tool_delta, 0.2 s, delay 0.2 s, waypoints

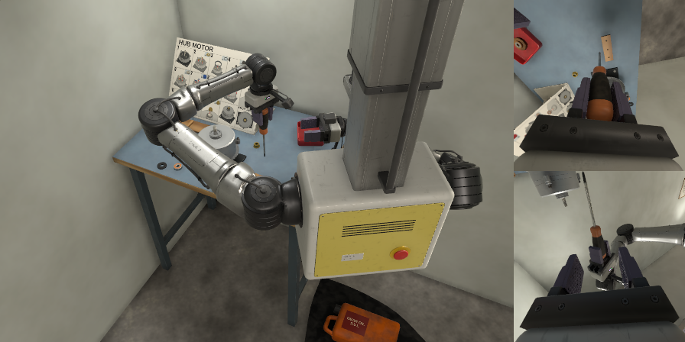R 122 914 1132, -99 0 -10, 10 0 -99, 56. L -17 856 1130, 1 100 0, -77 0 -64, 29. Base. Camera 1922, -3 69 72, 100 4 0

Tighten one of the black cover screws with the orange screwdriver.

R500499501499500500500 L434564474500499426495 B501500500
